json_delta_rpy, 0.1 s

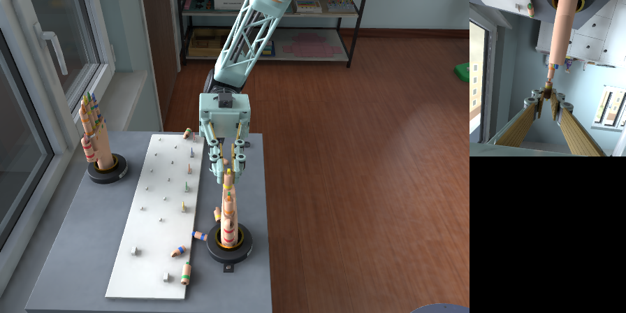R 763 -127 1023, -8 99 6, -100 -8 -6, 17. Base. Camera 741 404 1544, 1 -74 -67, -100 -2 1

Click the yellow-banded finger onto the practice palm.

{"arm": {"position": {"x": -0.2, "y": 0.4, "z": -7.9}, "rotation": {"roll": 0.8, "pitch": 0.5, "yaw": -0.4}, "grip": 0.00}}
